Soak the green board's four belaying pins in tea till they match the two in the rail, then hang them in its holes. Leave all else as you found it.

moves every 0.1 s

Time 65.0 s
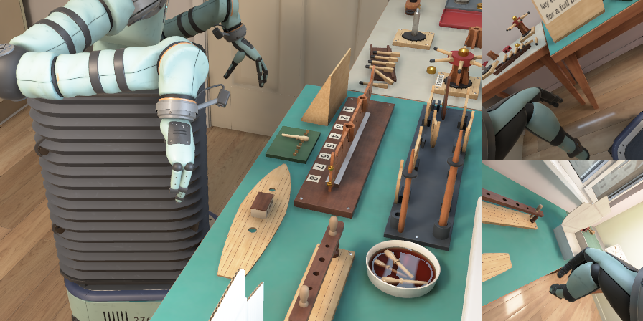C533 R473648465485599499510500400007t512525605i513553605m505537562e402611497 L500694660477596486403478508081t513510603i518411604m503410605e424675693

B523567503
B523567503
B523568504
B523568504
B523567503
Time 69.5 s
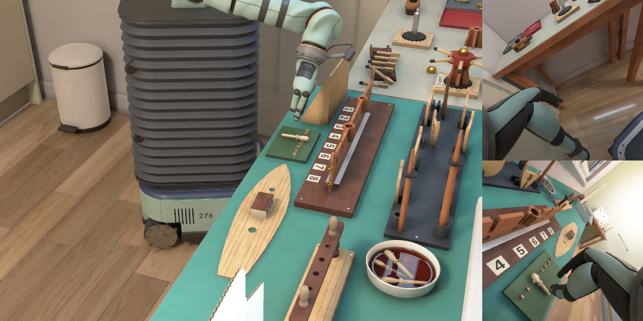C533 R528671565485599505464500407007t512525605i513553605m505537562e473607603 L534694776477596485403478504081t513510603i518411604m503410605e459675810

hold
R499509500500499500500
R498520498500498500500
R498522498
R499520500
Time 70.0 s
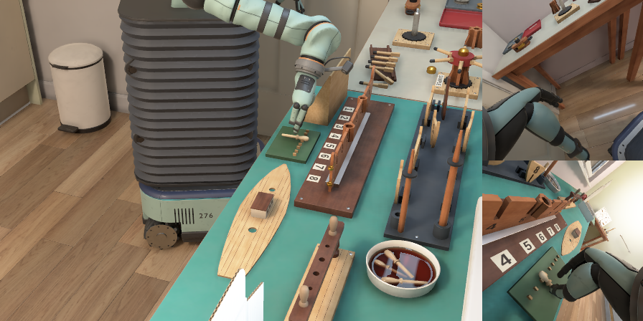C533 R528679564485599505466500406007t512525605i513553605m505537562e473611603 L534694776477596485403478504081t513510603i518411604m503410605e459675810

R499514501
R499508501
R498504501
R499501500
hold
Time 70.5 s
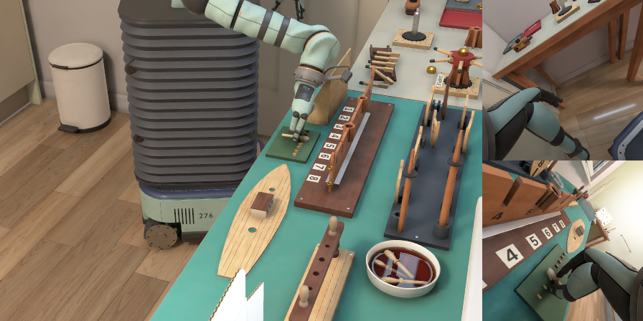C533 R528683564485599505466500406007t512525605i513553605m505537562e474615604 L534694776477596485403478504081t513510603i518411604m503410605e459675810

hold
Rt501504500i500499501
Rt501506500i500497501
Ri500496500
Rt500506500i500493500
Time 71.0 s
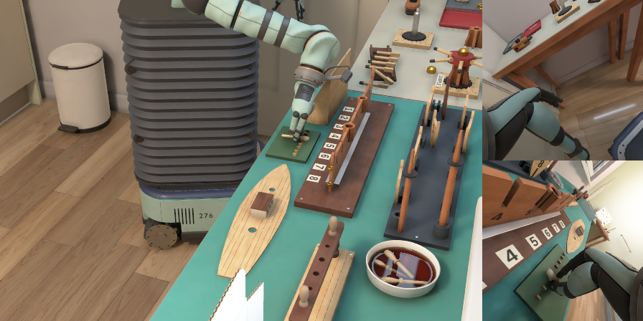C533 R528683564485599505466500406002t513529605i513552606m505537562e474615604 L534694776477596485403478504081t513510603i518411604m503410605e459675810

Rt500502500i501493500
Rt501504498i501495498
Rt501504498m500500498
hold
Rm501500497
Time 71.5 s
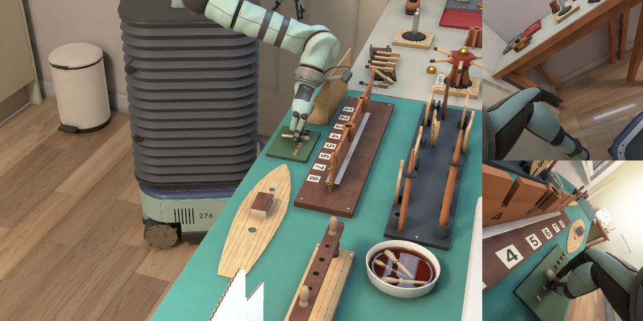C533 R528683564485599505466500406001t513530604i513550605m505537561e474615604 L534694776477596485403478504081t513510603i518411604m503410605e459675810

hold
hold
R499490501
R499480501
R501469500
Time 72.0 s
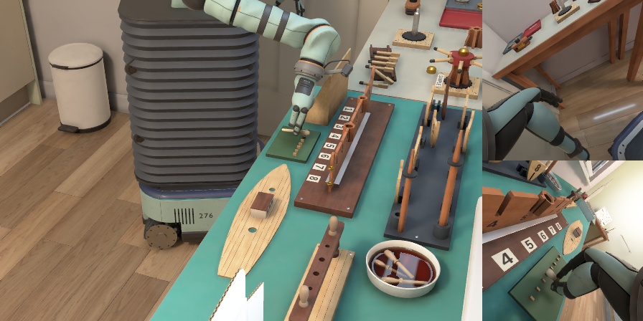C533 R528678564485599505466500406001t513530604i513550605m506537559e474612603 L534694776477596485403478504081t513510603i518411604m503410605e459675810

R505461499
R512457496
R519455494500500500500
R521457493
R520461493
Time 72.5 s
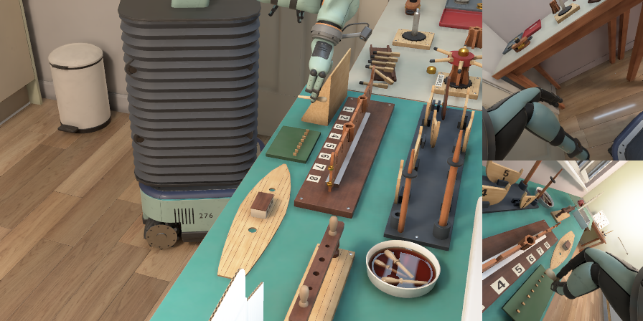C533 R537655560485599506466500406001t513530604i513550605m506537559e479601602 L534694776477596485403478504081t513510603i518411604m503410605e459675810

R514469495
R508479498
R504489499
hold
hold
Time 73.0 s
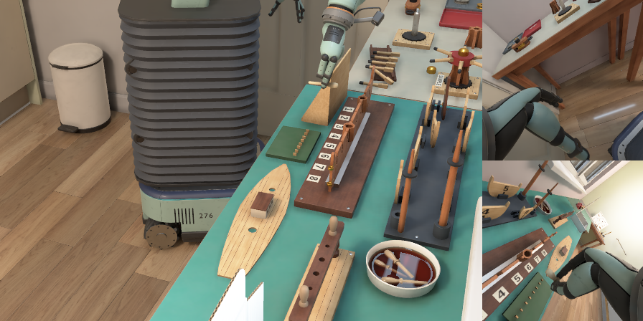C533 R541648559485599505466500406001t513530604i513550605m506537559e484596602 L534694776477596485403478504081t513510603i518411604m503410605e459675810

hold
R498498501
hold
B500498500
B498493500
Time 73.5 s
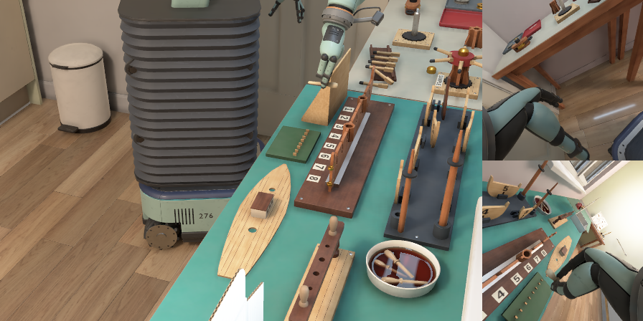C533 R540648559485599505466500406001t513530604i513550605m506537559e484596602 L534694776477596485403478504081t513510603i518411604m503410605e459675810

B496486501
B495479501
B493472501
B491465501
B489459502
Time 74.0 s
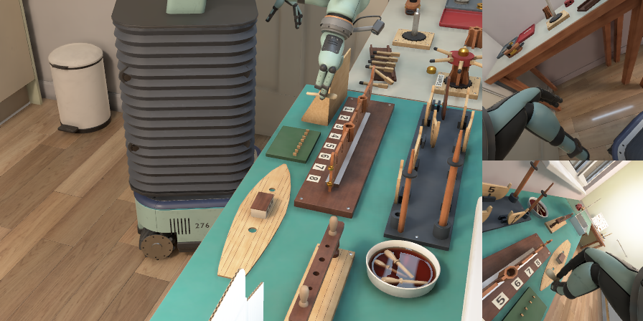C533 R538648544485599505466500406001t513530604i513550605m506537559e481596589 L531694761477596485403478504081t513510603i518411604m503410605e456675796

B488453502
B487448503
B486444503
B485440503
B484437502
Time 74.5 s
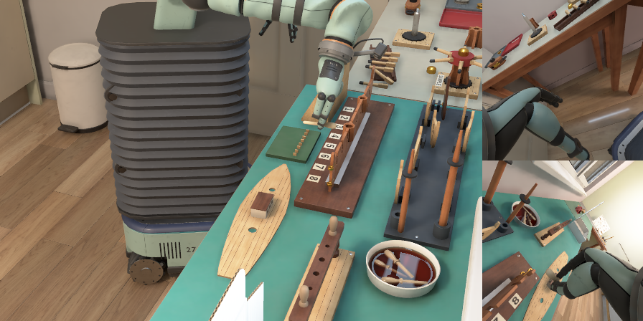C533 R534648513485599505467500406001t513530604i513550605m506537559e477596559 L524694730477596485403478503081t513510603i518411604m503410605e449675766

B483434503
B483433503
B483433503
B483433503
B483434503
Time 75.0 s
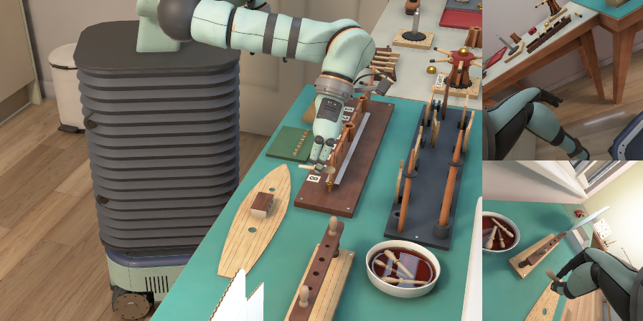C533 R529648476485599505468500405001t513530604i513550605m506537559e471596522 L517694693478596485403478502081t513510603i518411604m503410605e441675728

B484436503
B485438503
B485441502
B486445502
B487450502
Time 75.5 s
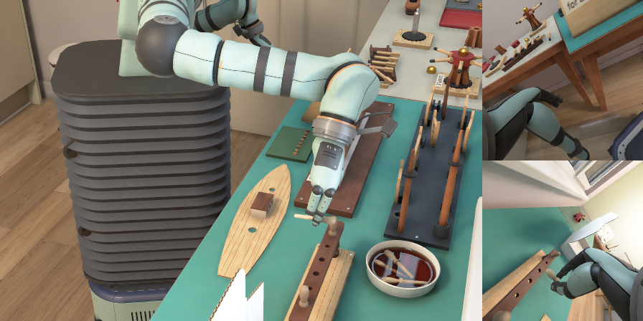C533 R525649443485599505469500405001t513530604i513550605m506537559e467596488 L510694660478596485403478501081t513510603i518411604m503410605e434675694

B488455502
B490462502
B492468502
B494474501
B495481501
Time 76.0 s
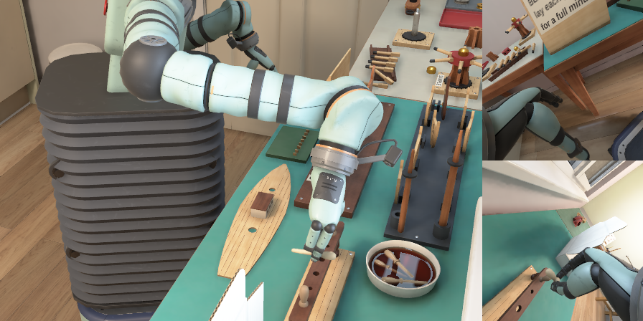C533 R523648425485599505470500405001t513530604i513550605m506537559e464596467 L507694641478596485403478500081t513510603i518411604m503410605e430675673

B497489501
B499496500
hold
hold
hold
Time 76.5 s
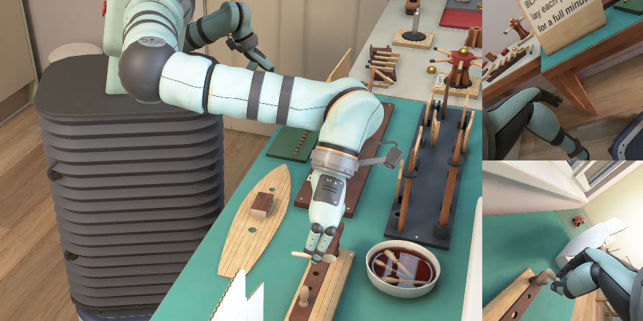C533 R522648423485599504470500405001t513530604i513550605m506537559e464596464 L507694640478596484403478500081t513510603i518411604m503410605e430675670

hold
R504499504500496500500
R510498509501491500500
R514498513502487500500
R516498515502484500500
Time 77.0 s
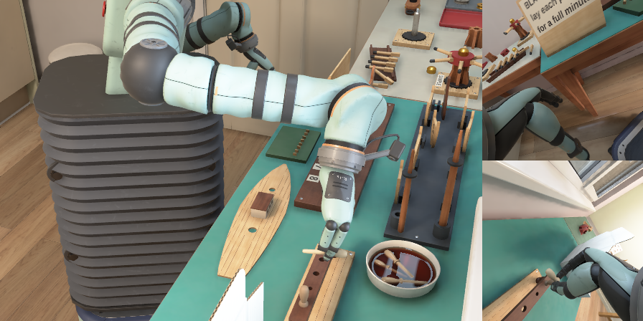C533 R528648427484599504485502401001t513530604i513550605m506537559e465597464 L507694640478596484403478500081t513510603i518411604m503410605e430675670

R516499515502483500500
R516499513502482500500
R514498512502482500500
R513498512502482500500
R513498512502482500500
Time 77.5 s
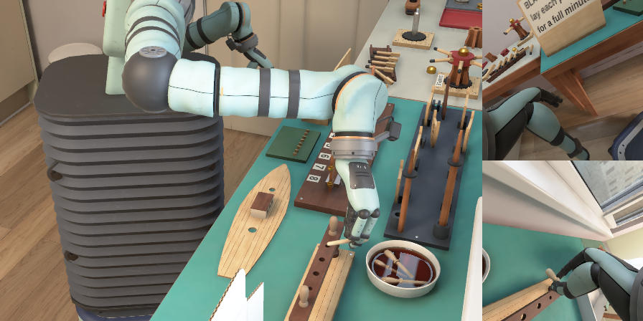C533 R536649434482598502519505402001t513530604i513550605m506537559e465599464 L507694640478596484403478500081t513510603i518411604m503410605e430675670

R512498513502482500500
R512498513502482501500
R512498514502482501500
R511498514502482501500
R511498514502482500500
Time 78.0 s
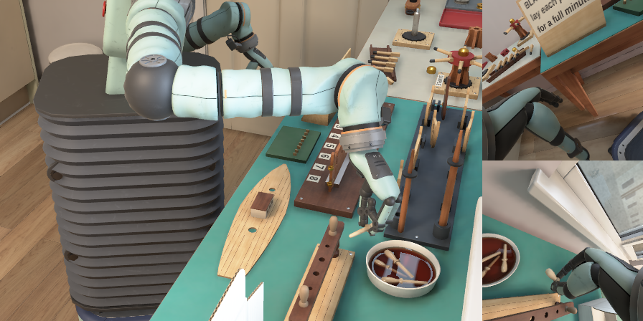C533 R544649441480598499552509415001t513530604i513550605m506537559e465603464 L507694640478596484403478500081t513510603i518411604m503410605e430675670

R511498515502482500500
R511497516501482501500
R511498517501482501500
R511498517502482501500
R510498517502482502500
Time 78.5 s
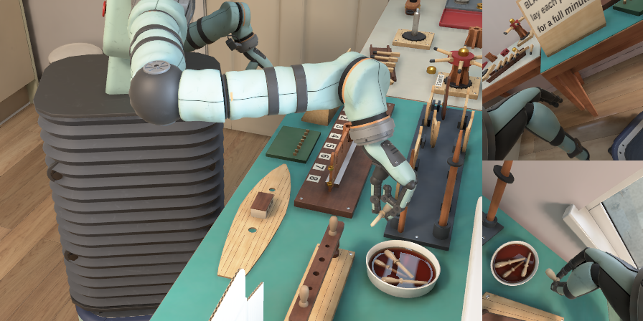C533 R551649449479598494578513438001t513530604i513550605m506537559e467605464 L507694640478596484403478500081t513510603i518411604m503410605e430675670

R510498518501483501500
R510498518501483501500
R510500518502482502500
R512506516502482502500e511510502
R515513513501482501500
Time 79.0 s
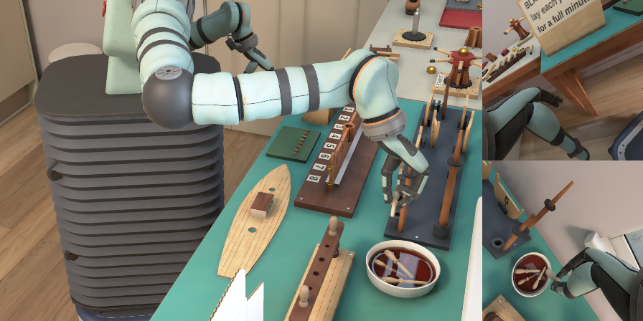C533 R558651458478597489593517469001t513530604i513550605m506537559e471607464 L507694640478596484403478500081t513510603i518411604m503410605e430675670

R518524507501483501500
R520533502501484501500
R519532500500487501500
R515527498500490500500
R509518498500494500500
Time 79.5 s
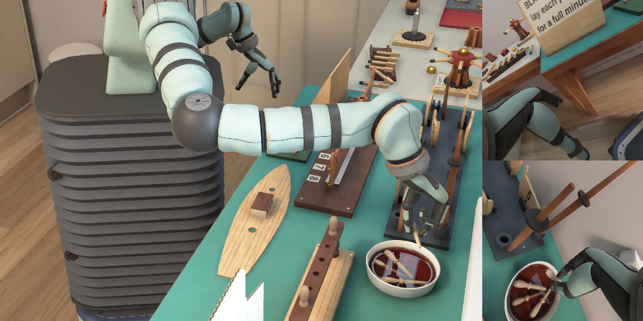C533 R568668458479597485598520493001t513530604i513550605m506537559e480620468 L507694639478596485403478500081t513510603i518411604m503410605e430675670

R504510499
R501504499499499499500
R500501500500499499500
hold
hold
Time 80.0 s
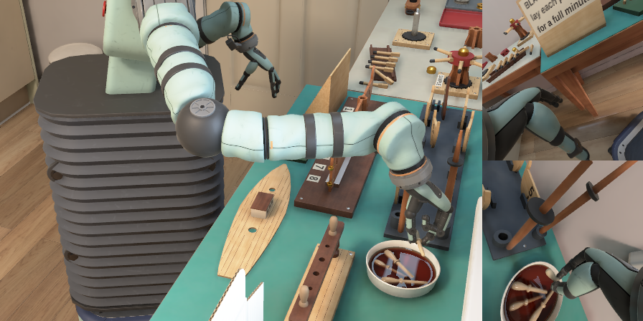C533 R569670458480597484598520495001t513530604i513550605m506537559e482623469 L507694640478596484403478500081t513510603i518411604m503410605e430675670

hold
hold
hold
R499509501499501500500
R500520502498503500500
